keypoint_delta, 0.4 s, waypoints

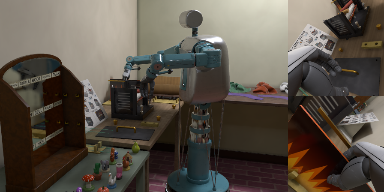R -156 509 2663, -15 99 0, -29 -4 -96, 0, tips 15 40 124, 24 54 126, 7 54 126. L 20 391 1741, 0 100 0, 57 0 -82, 34, tips 15 -22 124, 24 -71 125, 6 -71 125. Base. Camera 644, 0 22 98, 100 0 0

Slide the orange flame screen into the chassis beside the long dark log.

R499475500t503523490i497489495m499488494 L500500500498500503503500496t500500500i500500500m500500500
